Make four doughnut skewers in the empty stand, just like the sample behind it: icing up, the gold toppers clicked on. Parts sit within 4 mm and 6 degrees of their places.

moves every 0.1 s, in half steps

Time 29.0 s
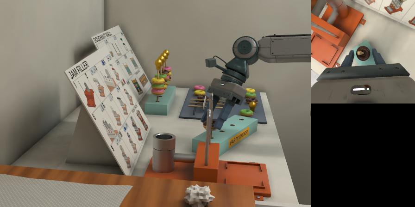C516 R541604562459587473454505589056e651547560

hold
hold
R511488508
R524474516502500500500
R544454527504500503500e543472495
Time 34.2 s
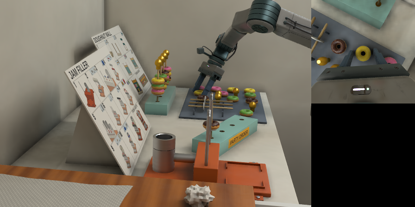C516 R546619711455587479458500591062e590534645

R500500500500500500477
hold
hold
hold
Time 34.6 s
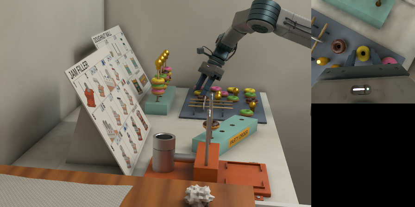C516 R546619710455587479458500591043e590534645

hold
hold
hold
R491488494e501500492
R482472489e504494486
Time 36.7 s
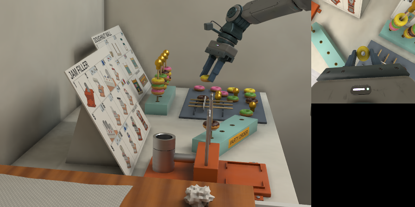C516 R545587635455587478456500590041e631512589

R509472392e568498454
R511472394e570500457
R511472392e567504460
R511470392500498500500e563508464
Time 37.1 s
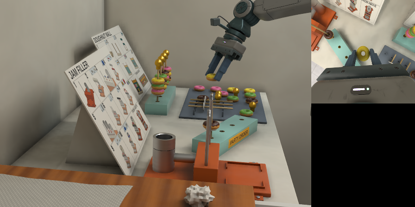C516 R547581612455586477456500590041e645512579

R511472392e558510467
R511474392e555512470
R512480390e549518471
R509484392e545522473
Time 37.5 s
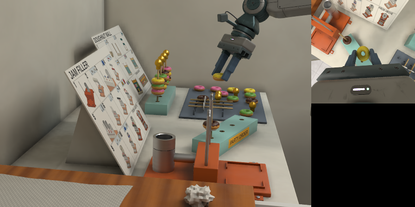C516 R550576587455587477455500589041e657515573

R510492398e536522475
R511498407e530522478
R508500428e521518485
R505502454500498500500e511512492
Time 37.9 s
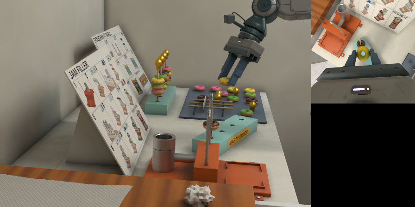C516 R552575570455587478455500589041e664519568

R501500482e505506497
R501500494
R500500500
hold
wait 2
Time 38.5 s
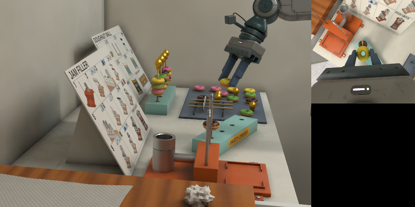C516 R552575568456587477454500589041e664520568

hold
R485500494
R468500487
R454502482
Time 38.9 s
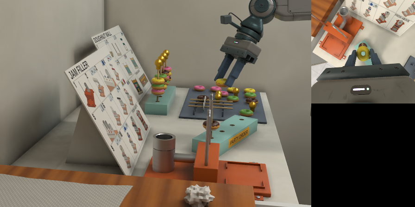C516 R547575566456587477454500589041e662521568

R455504481
R462510482
R476518486
R489530492498500500500e487520492
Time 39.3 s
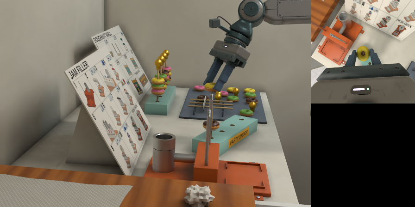C516 R541578563456587477454500589041e654524568

R498542498e496522489
R500560498496500497500e493522491
R500568498494500497500e489522494
R500568500494500497500e489520494
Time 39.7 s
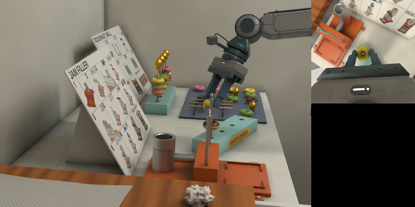C516 R541591562457587475454503589041e652529566

R502560500496500497500e489520494
R502544498498500498500e493516495
R502530498e499512496
R502514500e498506498
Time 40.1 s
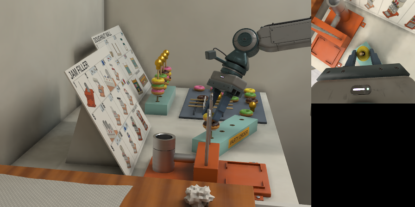C516 R541599562458587474454505589041e651532565

R502506502498500500515
hold
R498500500500500500500
hold
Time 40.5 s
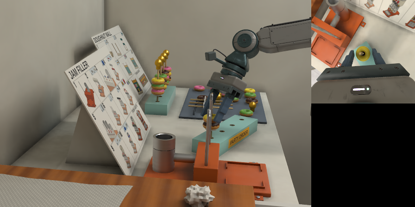C516 R541600562459587473454506589056e651532565

R500498500
hold
hold
hold
R509488508502500502500
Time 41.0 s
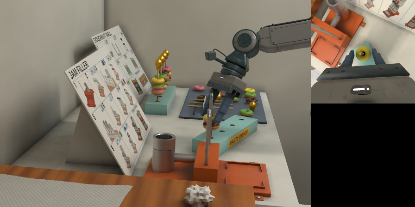C516 R541600562459587473454506589056e651532565

R520472515504500503500
R535454536505500505500
R543450560505502505500e546464503
R545466584506502503500e535466508
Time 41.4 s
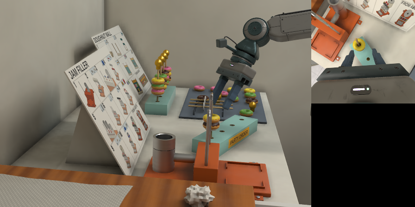C516 R547592569456586476455501589056e658526566

R538486601504504501506e516468515
R532498613e501466520
R532500615500504500500e491468521
R534502615500504500500e484468522
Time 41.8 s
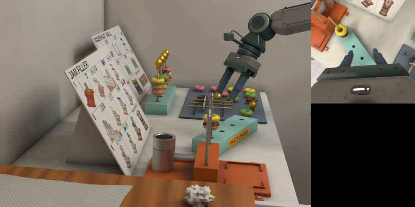C516 R556590594454586478457500590062e659519569

R532502613500504498500e478470525
R532502615500504498500e473472528
R532502615500504500500e467474531
R532502615500504500500e460474534
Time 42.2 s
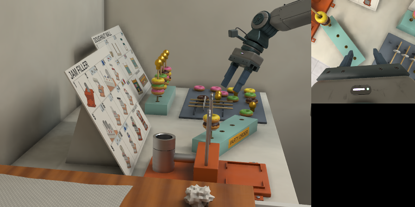C516 R562590615454586479459500591062e654513575

R528504614500504498500e452474537
R524506615502504498500e442478543
R522508615502504498500e435482550
R518510616500504500500e428484557
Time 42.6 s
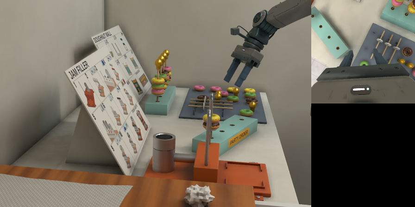C516 R567591639454587481462500592062e642508584

R515510618500504500500e423488565
R511512617500506500500e419494572
R508514617e419500578
R504516616500504498500e420506584
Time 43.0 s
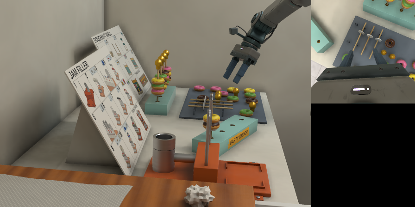C516 R569594663453586482464500593062e626506599

R501518618500504498500e423510589
R500518615502506500500e428516592
R499518617e432520594
R500520615500504500500e438526597
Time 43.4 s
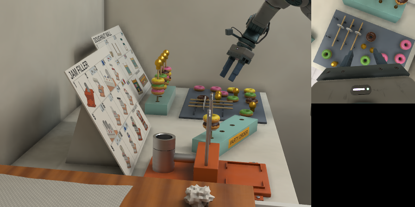C516 R569598690453587484467500595062e610509619

R500524613500504500500e444530598
R501534597500504500500e453536588
R500546577500504500500e460540573
R501548545e470536546
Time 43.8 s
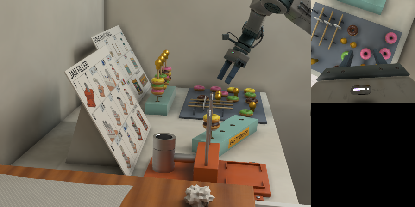C516 R569606709452587484470501595062e600517638

R501538518
R501520504
R500508500
hold
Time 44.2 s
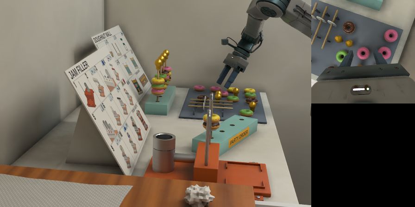C516 R569610710452587485470500595062e597520641

hold
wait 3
R500510498
R498524498
R498534498
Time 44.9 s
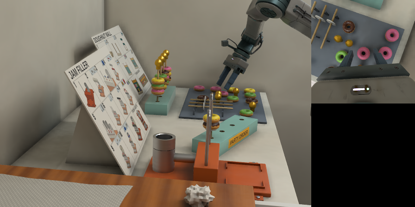C516 R569611710452587485470500595062e597521641

R500536498
R500530500e488522502
R500524500
R500514500
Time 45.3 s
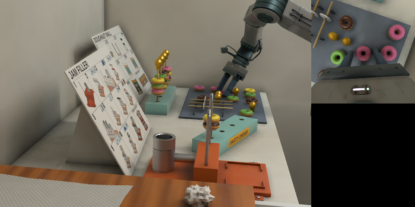C516 R569619710452587485470500595062e594525642

R500506500
hold
hold
R500500500500500500477
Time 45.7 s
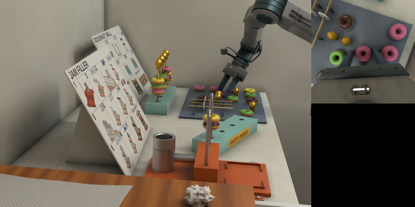C516 R569620710452587485470500595062e594526642

hold
hold
hold
hold
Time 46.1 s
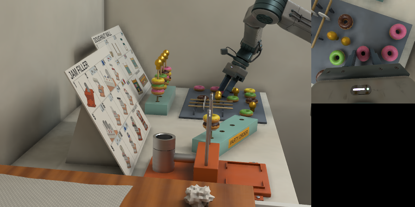C516 R569620710452587485470500595041e594526642

hold
R490486496
R479470491
R465450478
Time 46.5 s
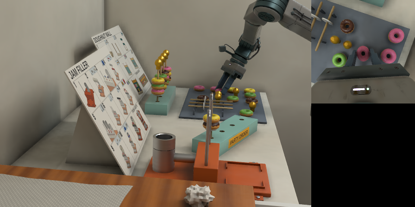C516 R566616709452587485470500595040e595524641

R458438461e525468447
R460438435e532466426
R472448412e542464414
R484458398e551462409
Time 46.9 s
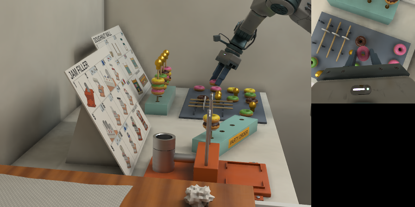C516 R559604694452587485470500595040e602517627

R491466393e557466408
R493470392e561470411
R493472392500500500500e567476414
R493472392e570480418
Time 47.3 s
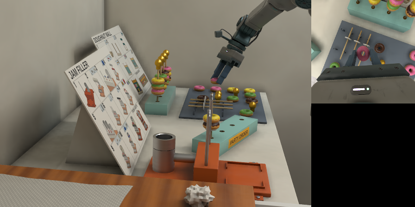C516 R558598674452587485470500596040e615511609

R494472390e575482423
R494470390e577486427
R493472392e578492434
R495472392e577496437
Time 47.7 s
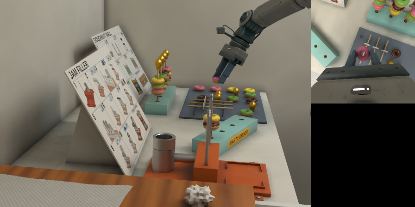C516 R556592648453587485471500596040e631508593

R495470392e576500443
R494470390e575504447
R493472392e570508453
R493472392e568512456
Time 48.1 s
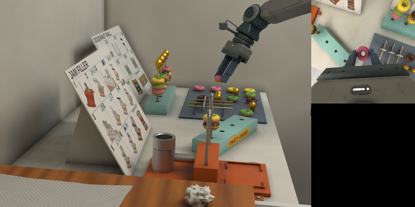C516 R555585626453587486471500596040e646509582

R493470392e563514460
R494470390e558518465
R494472390e554520466
R493474392e547522471
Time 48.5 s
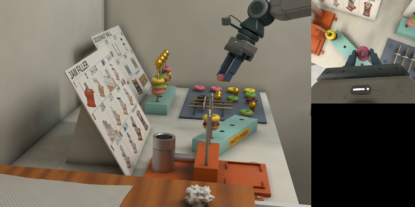C516 R554580603453587486471500596040e659512574

R493474392e541522474
R494478390e535526473
R495484390e528530474
R495492396e522532477
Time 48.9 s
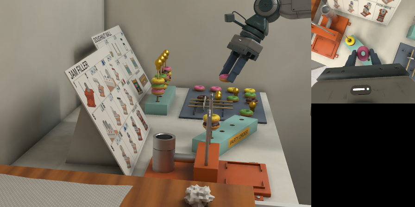C516 R553576583453587486471500596040e666518569

R495498404e515530480
R495500428
R497502455
R499500480
